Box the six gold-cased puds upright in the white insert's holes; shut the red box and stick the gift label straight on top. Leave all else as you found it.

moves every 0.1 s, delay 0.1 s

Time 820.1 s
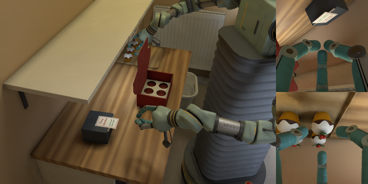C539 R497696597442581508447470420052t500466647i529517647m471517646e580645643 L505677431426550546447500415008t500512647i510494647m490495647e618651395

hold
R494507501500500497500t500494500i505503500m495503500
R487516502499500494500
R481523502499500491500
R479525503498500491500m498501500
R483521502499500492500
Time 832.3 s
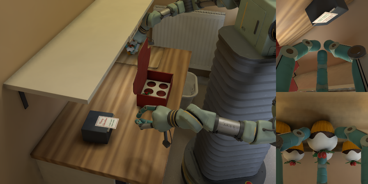C539 R491708617454588513434476429046t500471647i527516647m472516647e579644643 L505677431426550546447500415008t500512647i510494647m490495647e618651395

Rt500505498i494496498m507496498
R503496500i494496498
R507491499t500506499i494497498
R520487495500502501500
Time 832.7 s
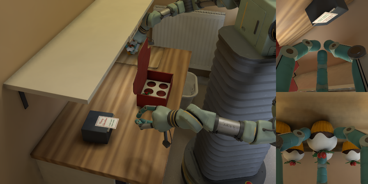C539 R491707617454588513434476429044t500471646i526515646m474516646e580644644 L505677431427550546447500415008t500512647i510494647m490495647e618651395

R540487489501506501500i494496498
R557490482501509502500i494496498
R567491477501512502500
R565489470500513502500
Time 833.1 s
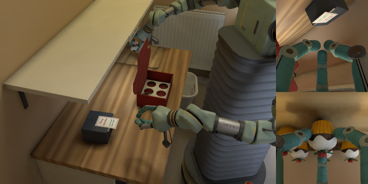C539 R503704614454587516430476433041t500472646i525515646m475515646e586642649 L505677431427550546447500415008t500512647i510494647m490495647e618651395

R559486461500515501500
R548483450500516500500e481512482
R538481441500516499500e465516467
R529478436500516499500e453513456
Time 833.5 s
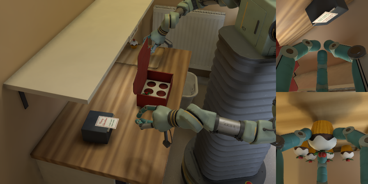C539 R522700601457587524420475445041t500472646i525515646m475515646e583644646 L505677431426550546447500415008t500512647i510494647m490495647e618651395

R525477433500516500500e445505447
R523476432500516500500e436485441
R523475431500516500500e428459435
R521476432500517500500e427440428
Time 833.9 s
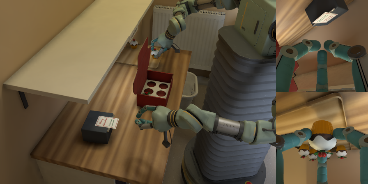C539 R531694580462587530412475461041t500472646i525515646m475515646e564642628 L505677431427550546447500415008t500512647i510494647m490495647e618651395

R518476434500518500500e433427418
R508480435500519499500e448437415
R493484435500519499500
R479490436499519499500
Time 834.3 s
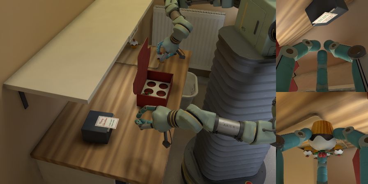C539 R536687558469587537406476478041t500472646i524514646m475515646e545621602 L505677430427550546447500415008t500512647i510494647m490495647e618651395

R467495438499518499500
R464504445498516500500i496497499e494510440
R467517454498513500500
R476531468498509500500
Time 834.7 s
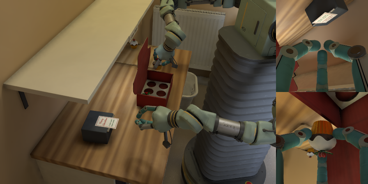C539 R526686538478588542403476497040t500472646i524514646m475515646e542621581 L505677430426550546447500415008t500512647i510494647m490495647e618651395

R486542483
R495544495
R500539501
R502530502
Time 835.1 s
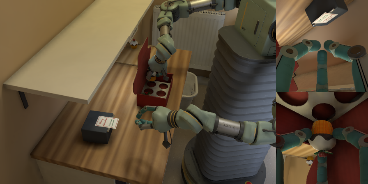C539 R521699532481588543403477504040t500473646i524514646m475515646e545633575 L505677430427550546447500415008t500512647i510494647m490495647e618651395

R501522502
R501514501e505518497
hold
hold
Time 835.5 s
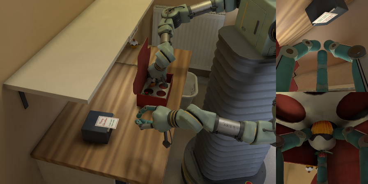C539 R521706532480588542403477504040t500473646i524514646m476515646e546638574 L505677430426550546447500415008t500512647i510494647m490495647e618651395

hold
hold
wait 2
R501499502
hold
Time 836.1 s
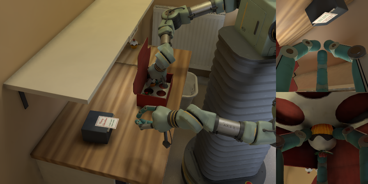C539 R521707532480588542403477503040t500473646i524514646m476515646e546639575 L505677430426550546447500415008t500512647i510494647m490495647e618651395

hold
R501498502
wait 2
Rt500502499i498498499m501499499
Rt500501500i499500500m501500500
R501499501t500498500i501501500m499501500
Rt500497500i503502500m497501500
Rt500496500i504502500m496502500
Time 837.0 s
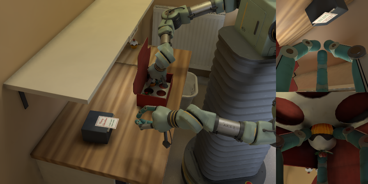C539 R521707532480588542403476503044t500471646i526515646m474516646e546639575 L505677430426550546447500415008t500512647i510494647m490495647e618651395

hold
Rm499501500
Rt500498500
R502494501t500498500
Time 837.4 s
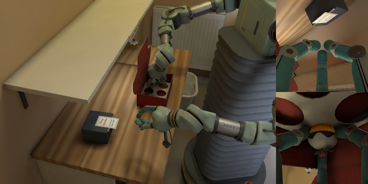C539 R521707532480588542403477503049t500469646i529517646m472517646e546639575 L505677430426550546447500415008t500512647i510494647m490495647e618651395

R501485501t500497500
R502471502t500499500
R504457503501500500500
R512453512502498500500
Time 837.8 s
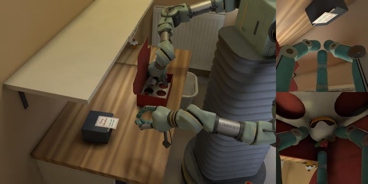C539 R521700532480588542403476503051t500467646i529517646m472517646e544632576 L505677430427550546447500415008t500512647i510494647m490495647e618651395

R524459526505496499500t500499500m499500500e493463520
R534472541507493498500e496470530
R538482552508491497500
R533492560509491496500e501477539
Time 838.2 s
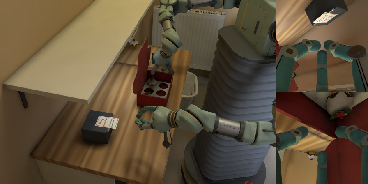C539 R530689543478586546403477495051t500466646i529517646m471517646e542621584 L505677430426550546447500415008t500512647i510494647m490495647e618651395

R524499566509491496500
R511504568509492497500
R498507569507493497500
R487508568506494498500e519514560
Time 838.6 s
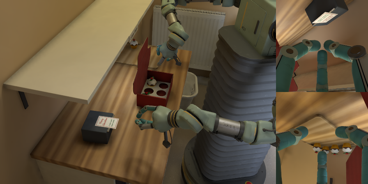C539 R534690564476582552403482484052t500466646i529517646m471517646e544617600 L505677430426550546447500415008t500512647i510494647m490495647e618651395

R478507567505495498500e523518559
R472506565505495499500e526521556
R468506563505495499500e528522551
R465506562505495499500
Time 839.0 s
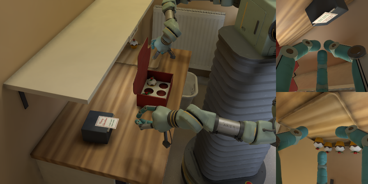C539 R526692585475580555404485477052t500466646i529517646m471517646e552623619 L505677431426550546447500415008t500512647i510494647m490495647e618651395

R463506560505495499500
R463506560505495499500
R464506560505495499500e524516528
R465506562504495499500e522514524
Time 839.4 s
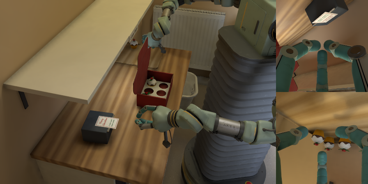C539 R513695604473577558405488472052t500466646i529517646m471517646e561628630 L505677431426550546447500415008t500512647i510494647m490495647e618651395

R466506562504495499500e520511521
R470505558504495499500
R475504548504495499500
R483502533
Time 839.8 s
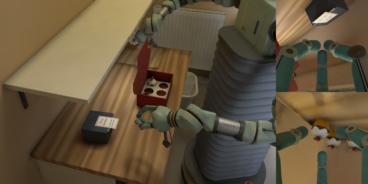C539 R503697623472575560406491467052t500466646i529517646m471517646e566631637 L505677431427550546447500415008t500512647i510494647m490495647e618651395

R491500518
hold
hold
hold
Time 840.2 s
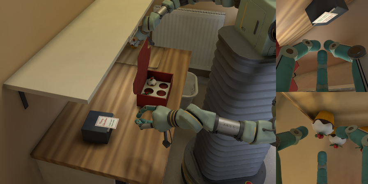C539 R500697628471574560407491465052t500466646i529517646m471517646e567631638 L505677431426550546447500415008t500512647i510494647m490495647e618651395

hold
hold
R501499499
R501499498
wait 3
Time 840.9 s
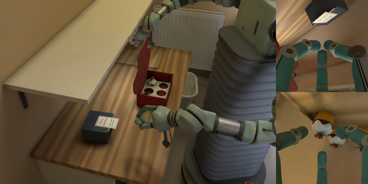C539 R500697628470574560407491465052t500466646i529517646m471517646e567631638 L505677431426550546447500415008t500512647i510494647m490495647e618651395

hold
Re500505498
R501499499e503513498
Re506522497
Re507526496
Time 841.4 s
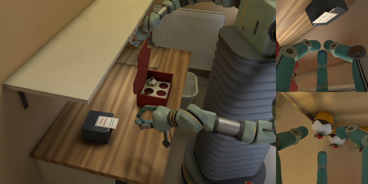C539 R500697627470575560407491465052t500466646i529517646m471517646e568634638 L505677431426550546447500415008t500512647i510494647m490495647e618651395

Re509528496
Re509529494
Re509530493
R501498500e509530491
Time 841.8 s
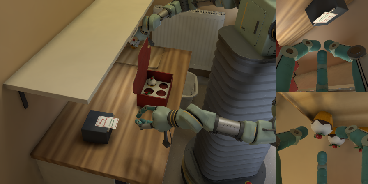C539 R500697627471575560407491465052t500466646i529517646m471517646e571643637 L505677431426550546447500415008t500512647i510494647m490495647e618651395

Re508530489
Re509530488
Re508530486
Re508531483
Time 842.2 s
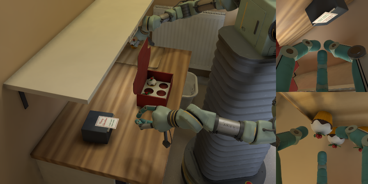C539 R500697627471575560407491465052t500466646i529517646m471517646e575652634 L505677431427550546447500415008t500512647i510494647m490495647e618651395

Re508531481
Re508530479
Re507529478
Re506525479
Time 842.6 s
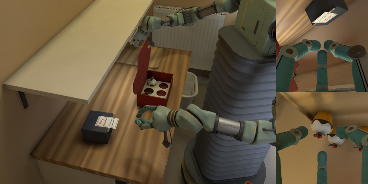C539 R500697627470575560407491465052t500466646i529517646m471517646e578662628 L505677431426550546447500415008t500512647i510494647m490495647e618651395

hold
hold
hold
hold
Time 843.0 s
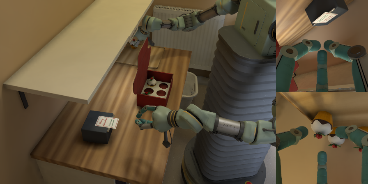C539 R500697627471574560407491465052t500466646i529517646m471517646e579666624 L505677431426550546447500415008t500512647i510494647m490495647e618651395

R499504506494500497500t500496500i504502500m496502500
R496509512488500494500t500494500i506503500m494503500
R494513518483500492500
R493515518480500491500
R493515518480500491500
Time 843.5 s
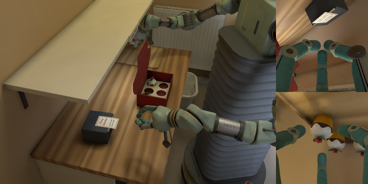C539 R499701630476583550406493466063t500460646i534519646m466520646e578663627 L505677431426550546447500415008t500512647i510494647m490495647e618651395

R493514518480500491500
R494512515483500492500
R496509512486500494500
hold
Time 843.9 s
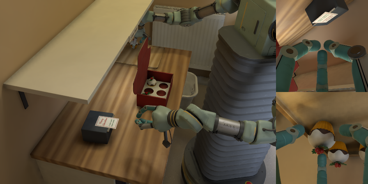C539 R496706636485594531406496467064t500460646i535520646m465520646e574658628 L505677431426550546447500415008t500512647i510494647m490495647e618651395

hold
R501499501
hold
R501498500500500500500
